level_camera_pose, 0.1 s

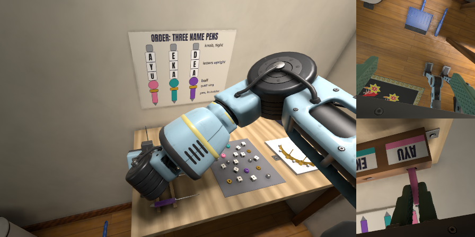R -103 380 346, -20 50 84, -97 0 -23, 10. L -471 220 127, 0 100 0, 95 0 31, 110. Base. Head -18 36. Camera 465, 0 59 81, 100 0 0
R474595336480550584403500477010 L382555282500600500595500531110 B500500500 E500500

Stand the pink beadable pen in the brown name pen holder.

R474597336480550584403500477000
